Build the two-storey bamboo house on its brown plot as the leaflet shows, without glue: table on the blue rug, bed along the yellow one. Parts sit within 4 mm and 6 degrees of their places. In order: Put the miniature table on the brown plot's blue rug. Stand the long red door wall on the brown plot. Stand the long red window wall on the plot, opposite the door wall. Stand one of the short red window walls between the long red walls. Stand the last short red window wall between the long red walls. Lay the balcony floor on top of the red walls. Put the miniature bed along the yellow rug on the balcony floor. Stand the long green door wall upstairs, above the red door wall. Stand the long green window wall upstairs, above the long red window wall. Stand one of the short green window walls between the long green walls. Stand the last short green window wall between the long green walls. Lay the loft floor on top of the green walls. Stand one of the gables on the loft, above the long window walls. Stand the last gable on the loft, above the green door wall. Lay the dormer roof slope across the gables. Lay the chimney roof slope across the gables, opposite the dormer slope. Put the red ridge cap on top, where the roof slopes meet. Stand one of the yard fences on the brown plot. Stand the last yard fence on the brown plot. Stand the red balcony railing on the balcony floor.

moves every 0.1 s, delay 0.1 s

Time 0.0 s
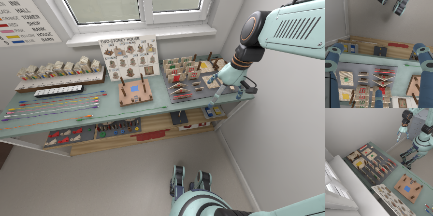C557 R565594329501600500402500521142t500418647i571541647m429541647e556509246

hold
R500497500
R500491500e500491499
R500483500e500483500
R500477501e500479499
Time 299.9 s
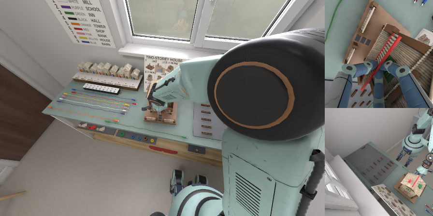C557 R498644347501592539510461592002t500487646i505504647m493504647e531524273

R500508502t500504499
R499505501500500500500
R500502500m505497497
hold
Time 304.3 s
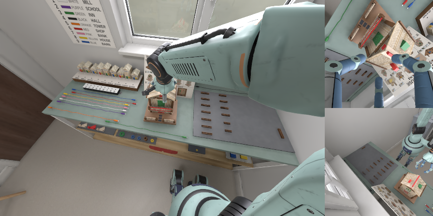C557 R505604343498594535485465592082t500451647i542524647m458524647e546510252

R519493501493462498500
R520494500494462497500
R521496500495462496500
R523498500495461495500
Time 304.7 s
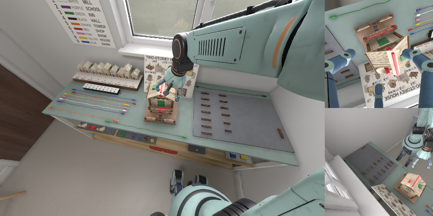C557 R514601343485597521436474572104t500440647i552530647m448530647e549511253

R524499500495462495500
R525499499496462494500
R525500499498462494500
R525501499499462493500
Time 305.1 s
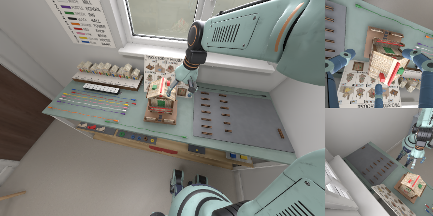C557 R524600342485599506405484527104t500440647i552530647m448530647e550512258

R525500499499462493500
R525500499500462493500
R524500499501463493500
R520500498501470494500
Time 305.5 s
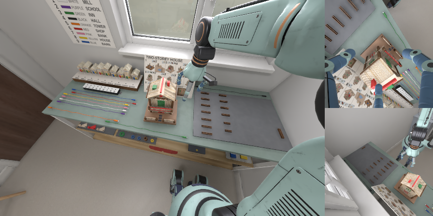C557 R535600341494600499405494471104t500440647i552530647m448530647e551513259

R514500498501478496500
R508501499501488497500
hold
hold
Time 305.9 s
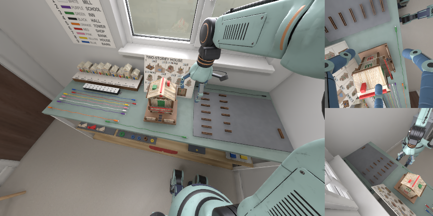C557 R541600341500600499416500446104t500440647i552530647m448530647e552513259

hold
hold
hold
hold
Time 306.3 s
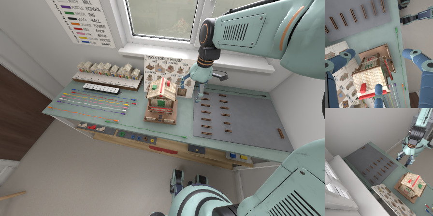C557 R541600341500600500416500446104t500440647i552530647m448530647e552513259

hold
hold
hold
hold
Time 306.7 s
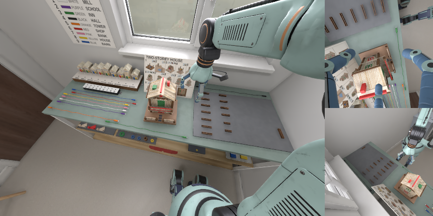C557 R541600341500600500416500446104t500440647i552530647m448530647e552513259

done
